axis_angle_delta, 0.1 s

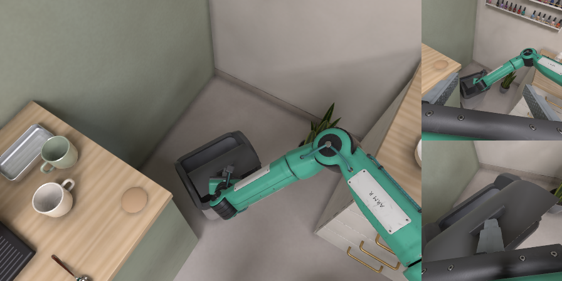R 684 -381 560, 41 -65 -64, -85 -53 0, 0. L 455 51 1116, 37 -85 -37, -91 -41 4, 110. Camera 436 -49 1641, 31 -34 -89, -83 -56 -7

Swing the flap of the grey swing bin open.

right position: 0.8 -0.4 1.9; rotation: -0.44 -0.89 -0.11 0.2
